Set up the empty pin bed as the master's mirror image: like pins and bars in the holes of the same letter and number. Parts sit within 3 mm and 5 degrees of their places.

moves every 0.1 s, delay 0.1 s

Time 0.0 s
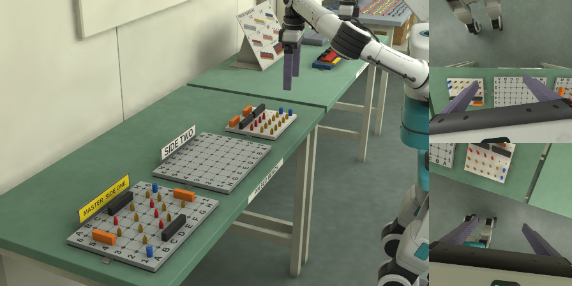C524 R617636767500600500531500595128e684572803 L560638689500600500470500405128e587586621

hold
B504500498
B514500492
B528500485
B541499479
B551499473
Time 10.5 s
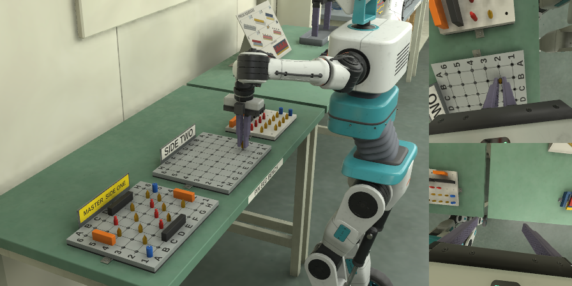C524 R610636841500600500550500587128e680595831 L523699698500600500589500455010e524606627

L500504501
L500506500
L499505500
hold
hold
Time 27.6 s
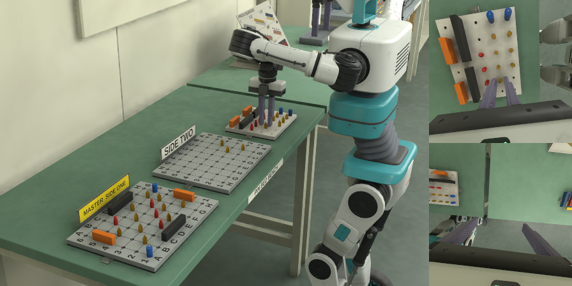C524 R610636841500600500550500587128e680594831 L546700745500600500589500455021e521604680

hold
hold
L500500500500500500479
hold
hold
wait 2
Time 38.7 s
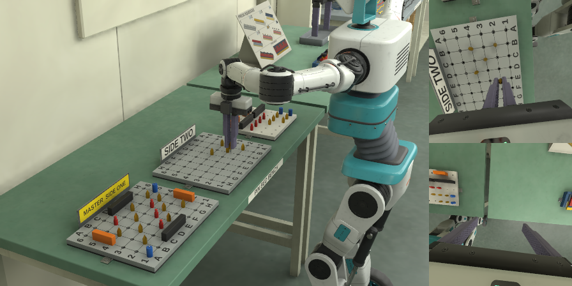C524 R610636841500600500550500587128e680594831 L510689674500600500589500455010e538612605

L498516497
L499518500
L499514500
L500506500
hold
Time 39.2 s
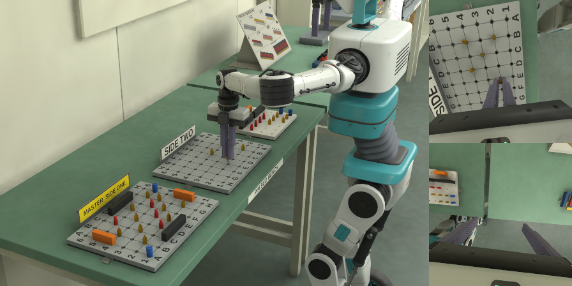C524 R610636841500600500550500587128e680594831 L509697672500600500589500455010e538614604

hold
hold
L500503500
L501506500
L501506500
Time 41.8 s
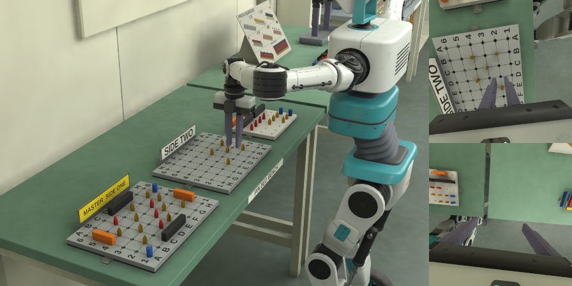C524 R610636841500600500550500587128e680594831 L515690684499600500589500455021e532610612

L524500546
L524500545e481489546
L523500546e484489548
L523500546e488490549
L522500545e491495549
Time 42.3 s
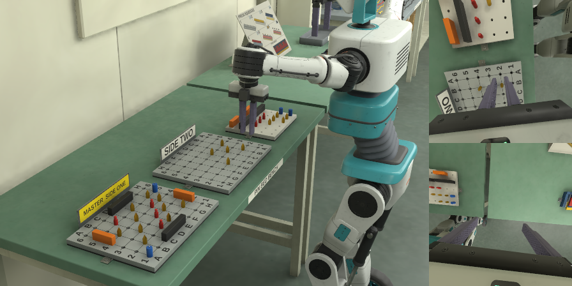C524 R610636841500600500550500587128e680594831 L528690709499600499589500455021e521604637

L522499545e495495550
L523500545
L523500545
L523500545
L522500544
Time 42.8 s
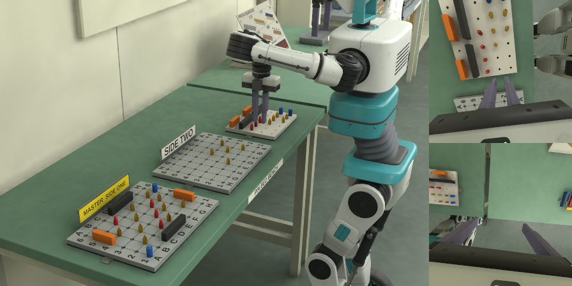C524 R610636841500600500550500587128e680594831 L540690733500600499589500455021e519602665

L520502541
L517504535e510502535
L512507522
L506510511
L501516504
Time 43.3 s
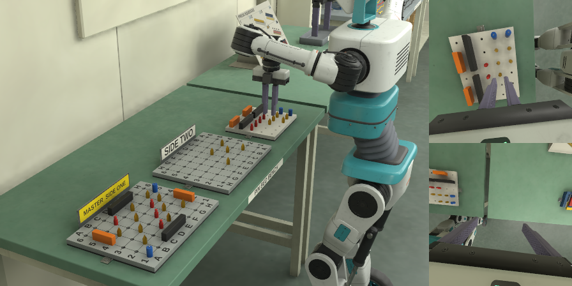C524 R610636841500600500550500587128e680594831 L550692753500600499589500455021e523603687

L500520501
L500519500
L500514500
hold
L499502500
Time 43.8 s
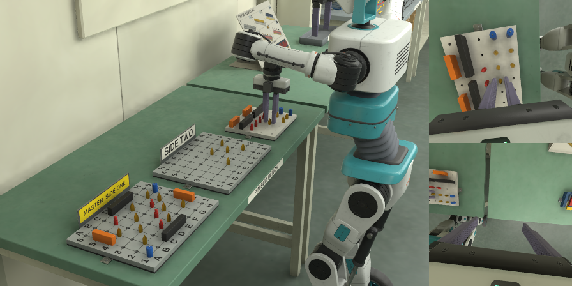C524 R610636841500600500550500587128e680594831 L551701754500600500589500455021e523608689

hold
hold
L500500500500500500479
hold
hold
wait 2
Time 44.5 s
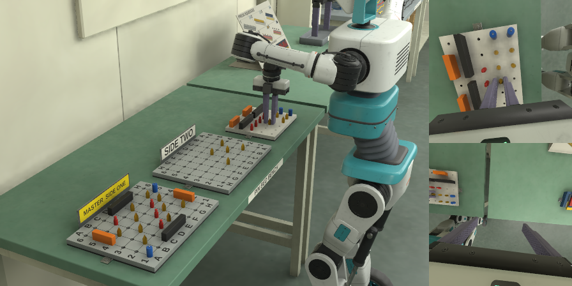C524 R610636841500600500550500587128e680594831 L551701754500600500589500455011e523609689

hold
L500498500
L500489500
L500480499
L496474495
L490473490
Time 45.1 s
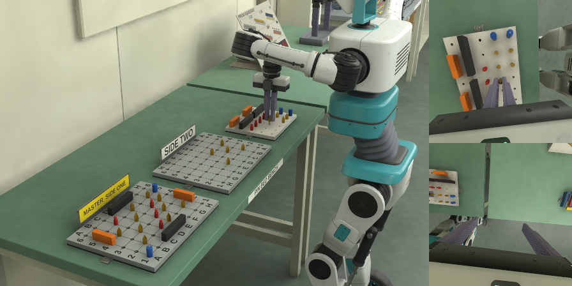C524 R610636841500600500550500587128e680594831 L551697754500600500589500455010e523606688

L479480479
L469488469
L464495463e491496456
L463499463e493499456
L464501463e496501458
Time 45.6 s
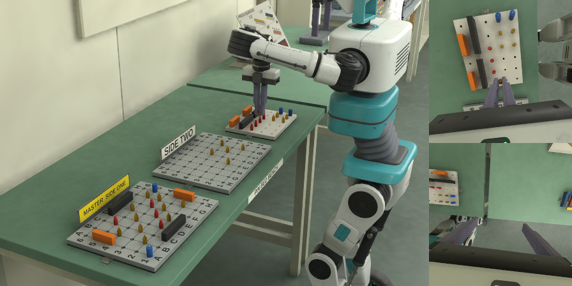C524 R609636841500600500550500587128e680594831 L538688741500600501589500455010e519602671

L464501463
L463500463
L463500463
L463500463
L463500464
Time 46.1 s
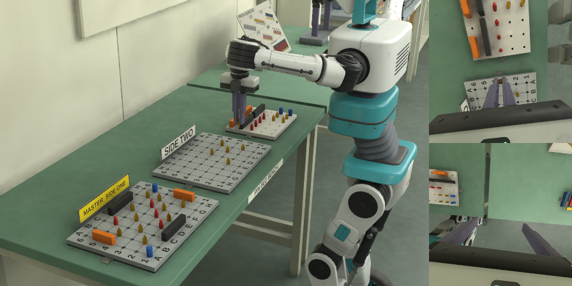C524 R610636841500600500550500587128e680594831 L518688721500600501589500455010e519604647

L463500463
L464500463e507504474
L464500464500500500500e508502476
L464500464e507503480
L467501466
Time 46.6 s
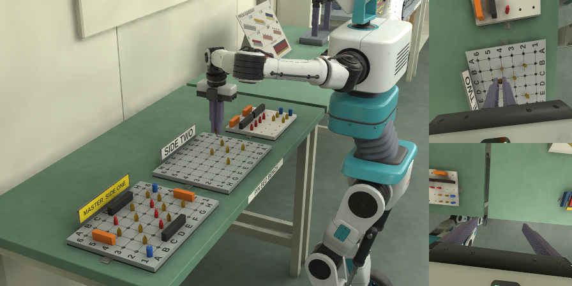C524 R610636841500600500550500587128e680594831 L498688701500600501589500455010e522607631

L470502470
L477504477
L483506484
L490511491
L495515495
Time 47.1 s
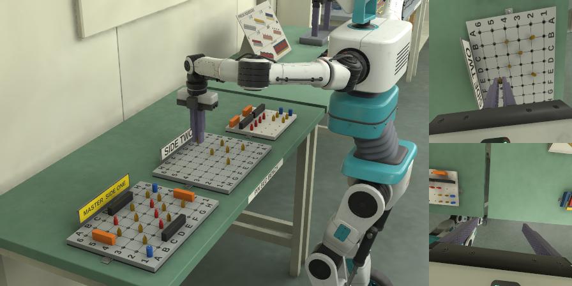C524 R610636841500600500550500587128e680594831 L484690687500600501589500455010e524610625

L498517498
L499516500
L500511500
hold
L501500500
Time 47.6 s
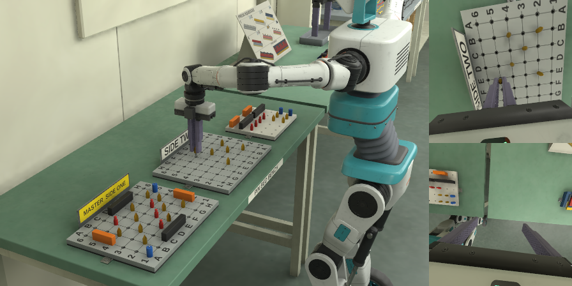C524 R610636841500600500550500587128e680594831 L482697685500600500589500455010e524612625

hold
L500500500
L500503500
L500506500
L501505500
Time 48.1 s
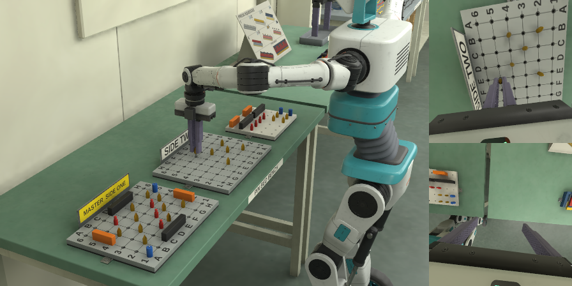C524 R610636841500600500550500587128e680594831 L482698685500600500589500455010e524613625

L501503500
L501502500
L501502500
L501505500
L500507500
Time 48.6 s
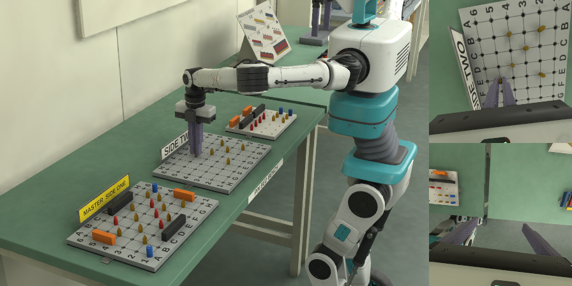C524 R610636841500600500550500587128e680594831 L482700685500600500589501455010e524614625

hold
hold
L500501500
hold
L500501500500500500511
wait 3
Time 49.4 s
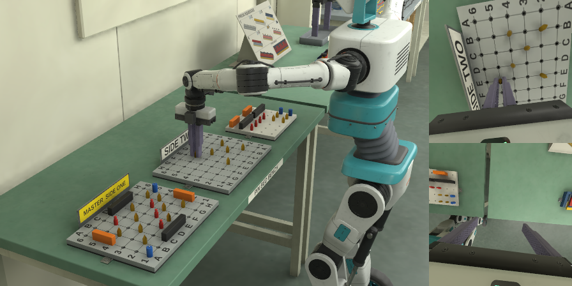C524 R610636841500600500550500587128e680594831 L482701685500600500589500455010e524614625

L500498500
L500488500
L501478501
L506476506e502488499
L514479513
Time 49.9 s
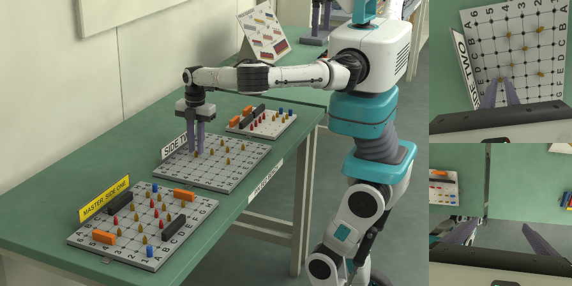C524 R610636841500600500550500587128e680594831 L483697685500600500589500455021e524613625

L526486524
L536492533
L540497536
L540499536
L540500536e493492524
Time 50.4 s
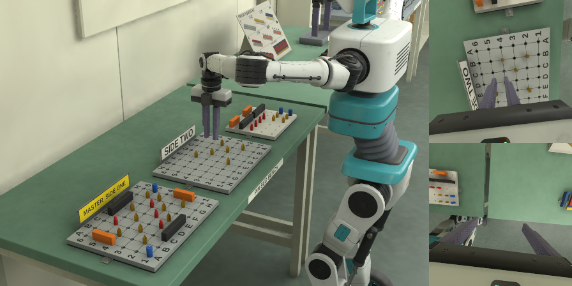C524 R610636841500600500550500587128e680594831 L497690699499600500589501455021e523608629

L541501536
L541500536
L540500536
L540500536
L540500536e497494541
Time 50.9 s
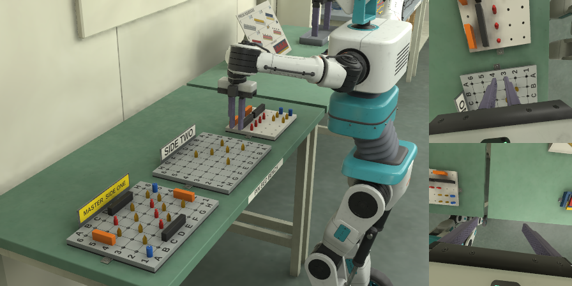C524 R610636841500600500550500587128e680594831 L520690719499600500589501455021e519605646

L540500536e500492544
L540500536
L540500536
L540500536
L540500536
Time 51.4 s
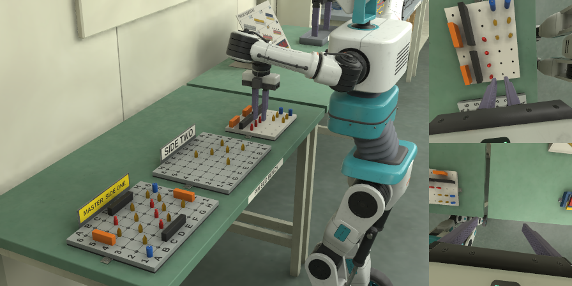C524 R610636841500600500550500587128e680594831 L542690738500600500589500455021e519602670

L539500535
L536501532
L530504527
L520507518
L510510509e506503512
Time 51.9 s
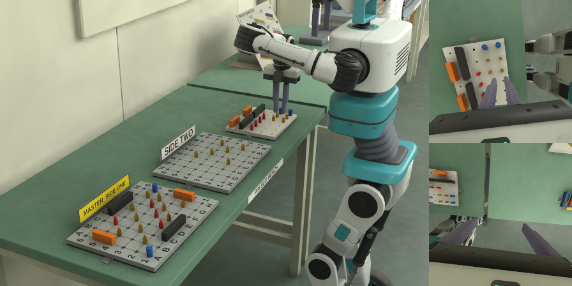C524 R610636841500600500550500587128e680594831 L562691756500600500589500455021e526603693

L503516503
L501520501
L500519500
L499514500
L499507500
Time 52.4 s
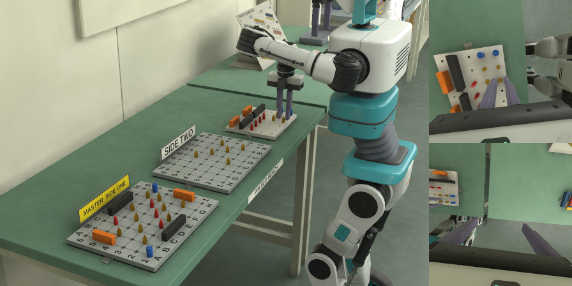C524 R610636841500600500550500587128e680594831 L564699759500600500589500455021e528607697

L500502500
hold
hold
L500500500500500500479
hold
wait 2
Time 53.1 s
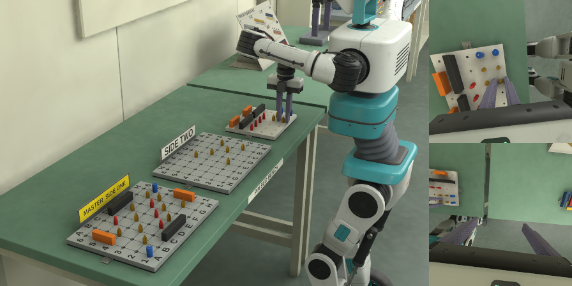C524 R610636841500600500550500587128e680594831 L564701758500600500589500455020e528608698

hold
hold
L500494500
L500484500
L498476497
L495473493
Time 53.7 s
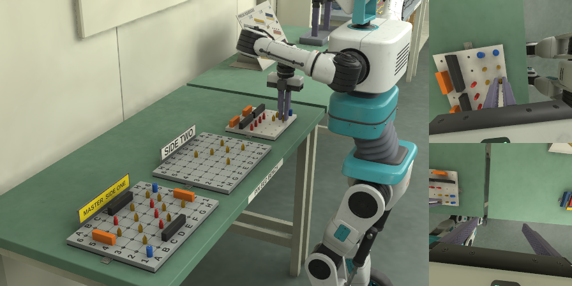C524 R610636841500600500550500587128e680594831 L564698759500600501589500455010e528607697

L487476482
L475484468
L469492459
L467498456e486496450
L467500456e490497449
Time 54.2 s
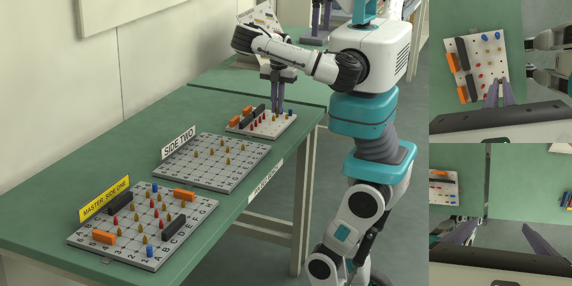C524 R610636841500600500550500587128e680595831 L555688746500600501589501455010e522601680

L467500456e493500448
L467500456e497503448
L467500456e501503448
L468501456
L467500457499500500500
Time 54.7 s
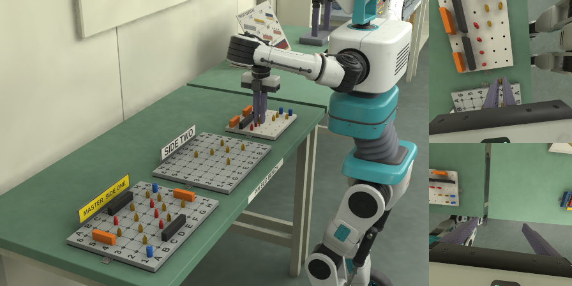C524 R610636841500600500550500587128e680595831 L537688722500600501589500455010e519601651

L467500456
L467500456
L467500456
L467500457e517507464
L467500457
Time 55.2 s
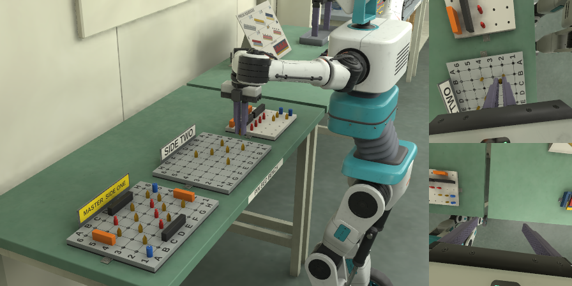C524 R610636841500600500550500587128e680594831 L519688698501600501589500455010e525607624

L467500457
L469501458
L472501462
L476502468
L482505476
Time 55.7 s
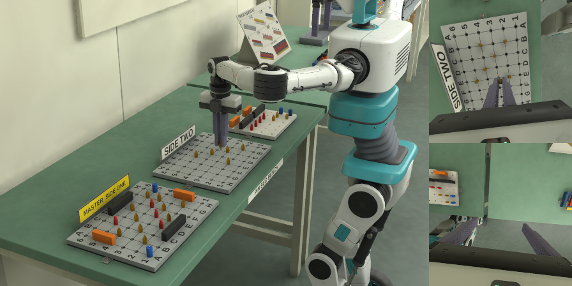C524 R610636841500600500550500587128e680594831 L502688675501600501589500455010e535612608

L488509485
L494513492
L497516497
L499518499
L500514501
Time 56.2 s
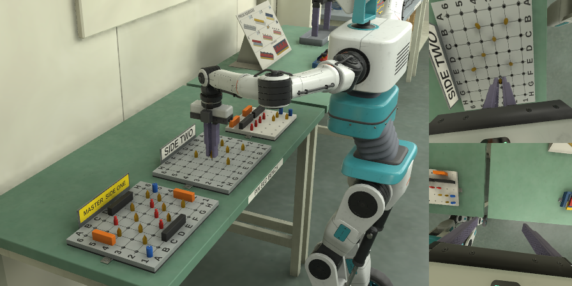C524 R610636841500600500550500587128e680594831 L496694667501600500589500455010e537615606

hold
L500501500
hold
hold
L500503500
